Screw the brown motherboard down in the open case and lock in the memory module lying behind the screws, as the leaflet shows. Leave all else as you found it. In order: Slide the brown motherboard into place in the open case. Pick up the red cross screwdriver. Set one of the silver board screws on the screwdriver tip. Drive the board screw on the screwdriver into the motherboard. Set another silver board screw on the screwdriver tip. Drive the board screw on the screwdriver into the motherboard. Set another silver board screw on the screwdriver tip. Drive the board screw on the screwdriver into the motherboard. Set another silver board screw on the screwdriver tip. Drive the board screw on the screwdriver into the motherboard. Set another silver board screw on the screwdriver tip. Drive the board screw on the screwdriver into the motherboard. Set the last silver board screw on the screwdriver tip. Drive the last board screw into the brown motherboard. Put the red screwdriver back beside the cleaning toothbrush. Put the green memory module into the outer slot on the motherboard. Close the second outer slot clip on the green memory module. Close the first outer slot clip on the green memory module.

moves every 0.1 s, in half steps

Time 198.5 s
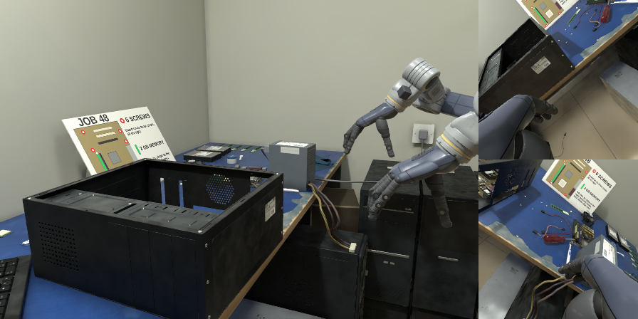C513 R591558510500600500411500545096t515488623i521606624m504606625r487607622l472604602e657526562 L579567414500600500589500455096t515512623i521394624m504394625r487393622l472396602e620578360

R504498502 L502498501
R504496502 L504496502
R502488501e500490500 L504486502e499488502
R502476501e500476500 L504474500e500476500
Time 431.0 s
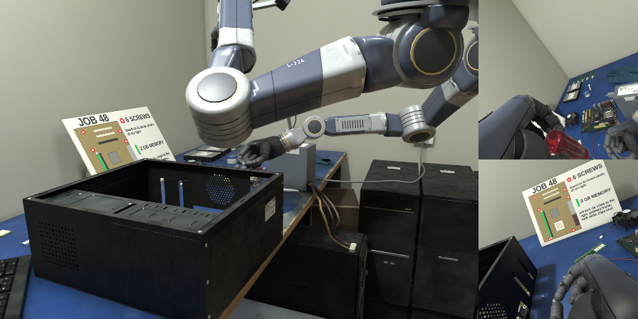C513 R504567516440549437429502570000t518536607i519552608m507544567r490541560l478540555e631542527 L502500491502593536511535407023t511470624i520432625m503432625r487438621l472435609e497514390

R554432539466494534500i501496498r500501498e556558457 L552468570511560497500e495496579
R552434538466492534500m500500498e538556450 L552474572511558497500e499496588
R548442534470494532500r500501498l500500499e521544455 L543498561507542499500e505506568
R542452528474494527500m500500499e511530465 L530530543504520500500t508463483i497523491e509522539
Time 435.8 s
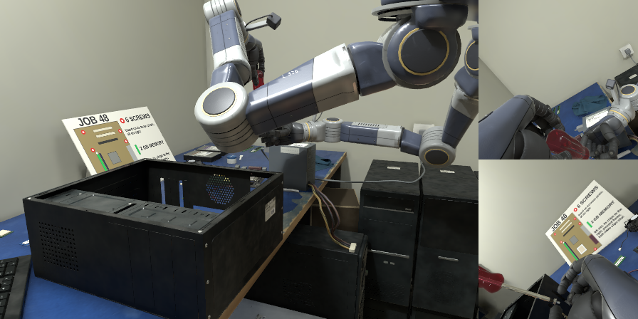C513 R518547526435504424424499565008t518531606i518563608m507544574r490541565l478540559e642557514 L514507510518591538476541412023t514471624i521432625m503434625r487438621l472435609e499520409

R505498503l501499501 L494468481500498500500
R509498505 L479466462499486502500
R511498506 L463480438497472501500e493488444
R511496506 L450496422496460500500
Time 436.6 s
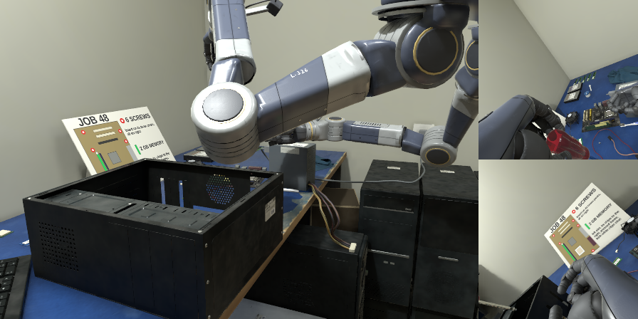C513 R521547529435505424424499565008t518531606i518563608m507544574r490540566l479539560e643556514 L495504483499593537520536409023t514471624i521432625m503434625r487438621l472435609e499519384

R512498511 L443512419493452501500
R511498508 L443512419493452501500
R511498508 L443512419493450501500e518494448
R510498507 L441512418492450503500e518492453
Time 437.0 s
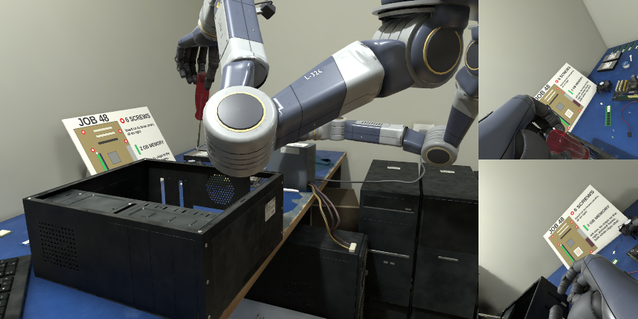C513 R523547532435505424424499565008t518531606i518563608m507544574r490540566l479539560e644556515 L481507465487595530553532422023t514471624i521432625m503434625r487438621l472435609e504520371

R510498507 L441512418492452503500i499526490m502513495e517492464
R508498506 L444514421493452501500e515494467
R508498506 L445512424493452501500e512492472
R509498505 L448510430493458501500e509490478
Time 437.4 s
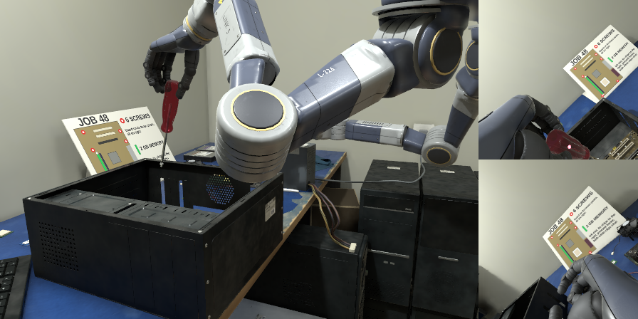C513 R525547533435505424424499565008t518531606i518563608m507544574r490540566l479539560e644556515 L467511446477596518578529445023t514471624i519432625m503434625r487438621l472435609e508519363

R507498504 L456508441493464501500
R505498503 L468504454496472500500
R507498504 L479502467497480501500
L488502480497486501500
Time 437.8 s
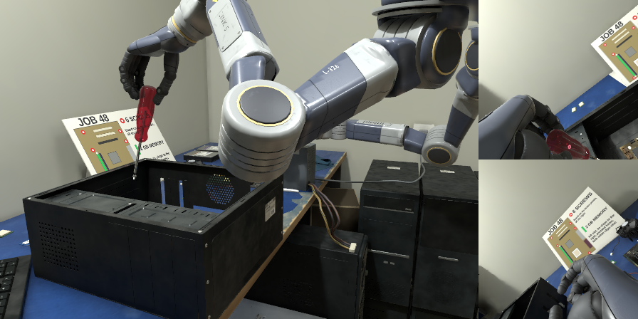C513 R526546534435505424424499565008t518531606i518563608m507544574r490540566l479539560e645556515 L459512435474596509589527463023t514471624i519432625m503434625r487438621l472435609e509518360

L497500492
hold
hold
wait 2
R504498502 L506496501
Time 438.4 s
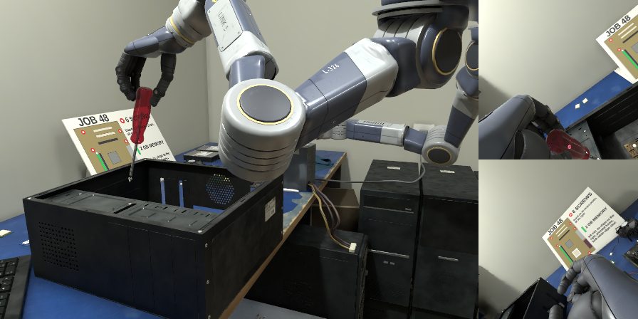C513 R526546534435505424424499565008t518531606i518563608m507544574r490540566l479539560e645556515 L458513434474596507590527465023t514471624i519432625m503434625r487438621l472435609e509518360

hold
hold
hold
B500500499
B500500489
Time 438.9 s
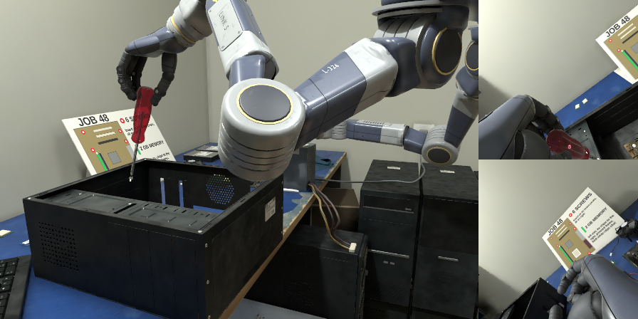C513 R526546535435505424424499565008t518531606i518563608m507544574r490540566l479539560e645556515 L458513435474596508590527465023t514471624i519432625m503434625r487438621l472435609e509518360

B500500472
B499501456
B499501447
B499500446
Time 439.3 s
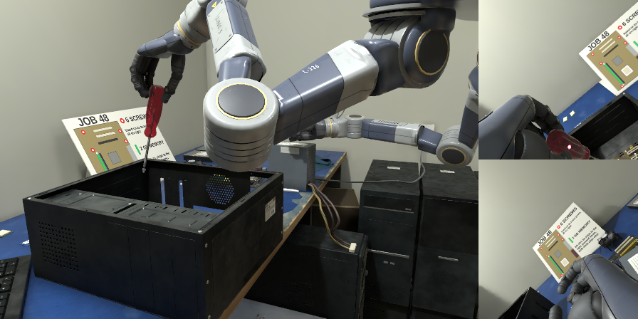C513 R540546545426505433433499574008t518531606i518563608m507544574r490540566l479539560e656556511 L461513454475596511585527454023t514471624i519432625m503434625r487438621l472435609e502518374

B499500454
R504498497 B500500469
B501501486
Lt504463483i501526490 B503504487
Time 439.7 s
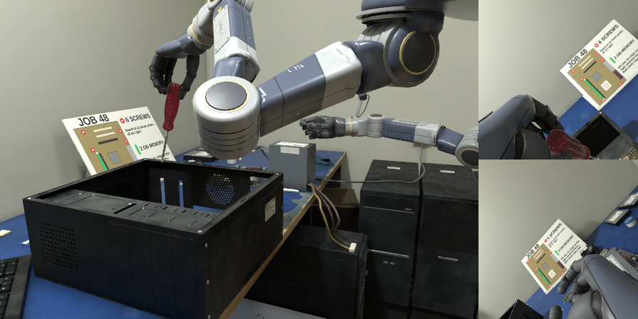C513 R554546553420504441441499580008t518531606i518563608m507544574r490540566l479539560e665556507 L466512470476596513580527446023t514471624i519432625m503434625r487438621l472435609e498518386

B506509475
B508511467
B506509474
L502498501
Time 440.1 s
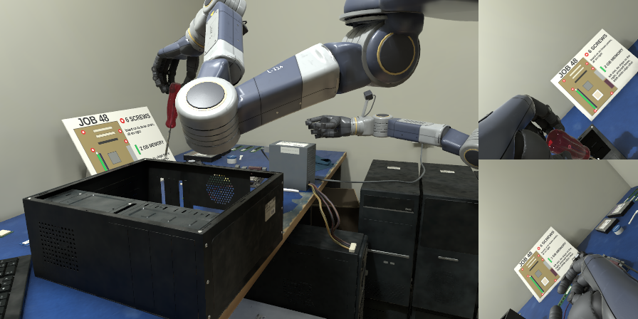C513 R559547558415505447447499585008t518531606i518563608m507544574r490540566l479539560e667556504 L464513483478596515575527440023t514471624i520432625m504433625r487438621l472435609e491518396

R506496497500500500500
hold
hold
hold
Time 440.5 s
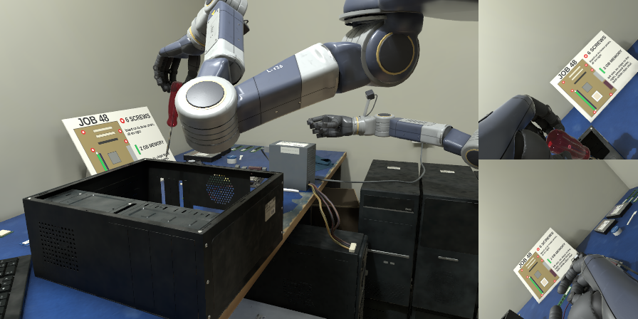C513 R560546558415505447447499585008t518531606i518563608m507544574r490540566l479539560e668556504 L465512482477596515575527440023t514471624i520432625m504433625r487438621l472435609e491517396

hold
hold
hold
hold
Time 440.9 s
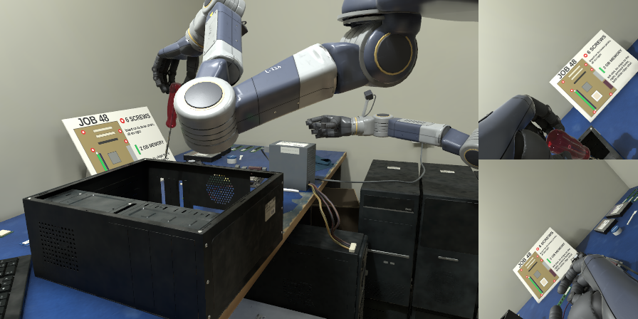C513 R559546558415505447447499585008t518531606i518563608m507544574r490540566l479539560e667556504 L465513483478596515575527440023t514471624i520432625m504433625r487438621l472435609e491518396

hold
L483514498501494489500
L460534499504484475500
L443552502504474462500
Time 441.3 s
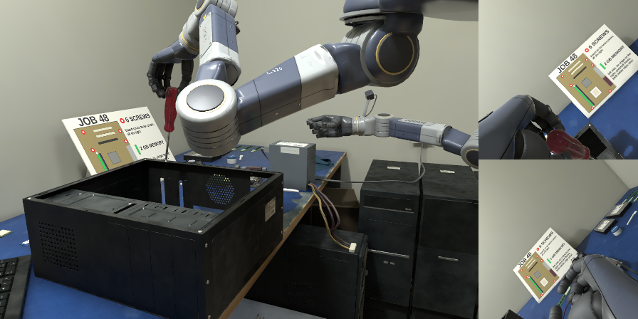C513 R560546558415505447447499585008t518531606i518563608m507544574r490540566l479539560e667556504 L461516483486598515581520444023t514471624i520432625m504433625r487438621l472435609e491519397

L436564501505464455500
L458562503502448465500e495506531
L485552503499434479500
L503544504498426487500
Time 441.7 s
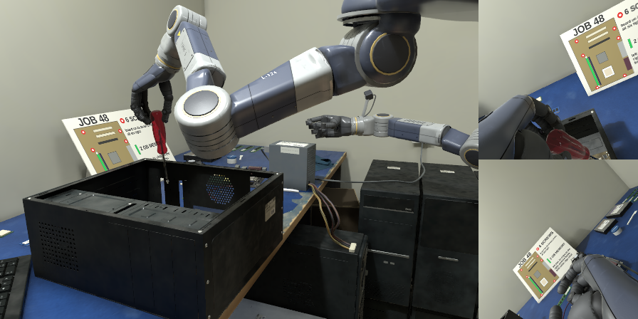C513 R559546558415505447447499585008t518531606i518563608m507544574r490540566l479539560e667556504 L451530483506598517598497479023t514471624i520432625m504433625r487438621l472435609e491521405

L509542505496424491500
L508542506495424493500e494496563
L506540505493424492500
L505530503494426490500e496484568
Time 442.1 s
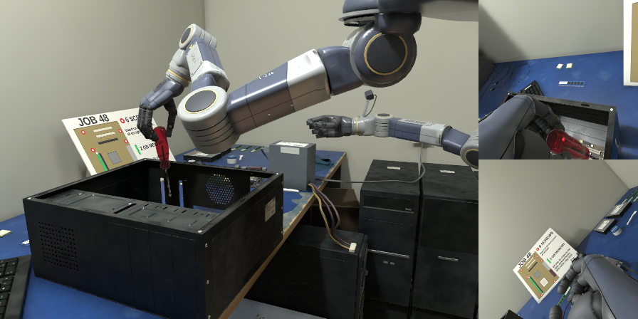C513 R560546558415505447447499585008t518531606i518563608m507544574r490540566l479539560e667556504 L452540485504599516592491537023t514471624i520432625m504433625r487438621l472435609e490522418

L506520505496426491500e483436545
L505514503496426491500e476394533
L504508497496424491500e485390537
L503508499496422491500e499410549
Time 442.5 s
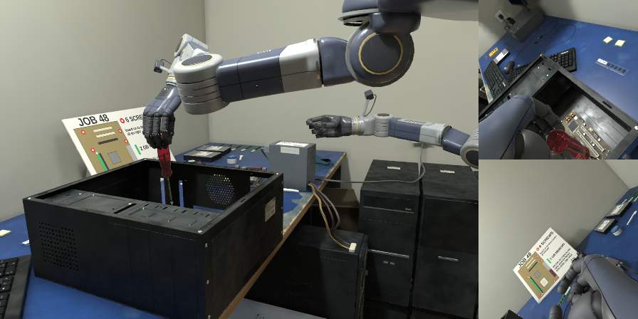C513 R559546558415505447447499585008t518531606i518563608m507544574r490540566l479539560e667556504 L453545486502599514556487582023t514471624i520432625m504433625r487438621l472435609e486504426

Re500498504 L504508502496424491500e509428561
Re500498504 L504510502497426489500e516440565
L504508502497430489500e522452566
L503502499498456495500t506463483e515478544
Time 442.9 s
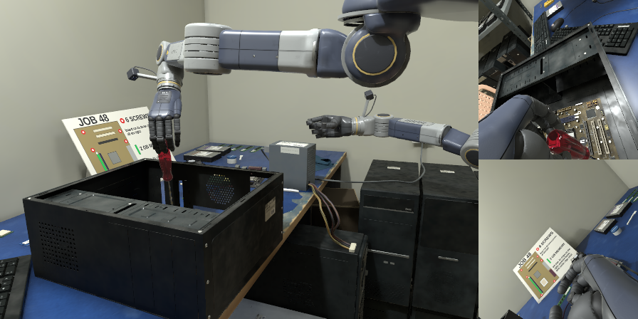C513 R559546558415505447447499585008t518531606i518563608m507544574r490540566l479539560e668556504 L453548486502599511502489599023t514471624i520432625m504433625r487438621l472435609e489490440

hold
hold
L504498497
L504500500
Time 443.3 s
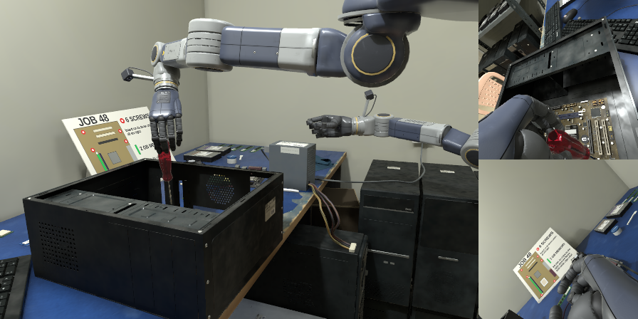C513 R560546558415505447447499585008t518531606i518563608m507544574r490540566l479539560e668556504 L453547486502599512496489599023t515471624i520432625m504434625r487438621l472435609e490490441

L506512505
L508524511
L508526511
L508518506
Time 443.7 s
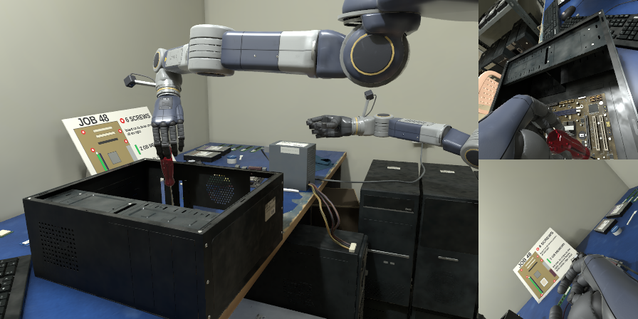C513 R559546558415505447447499585008t518531606i518563608m507544574r490540566l479539560e668556504 L454552488502599511496489599023t515471624i520432625m504434625r487438621l472435609e490492443

L506510501
hold
hold
L503496499
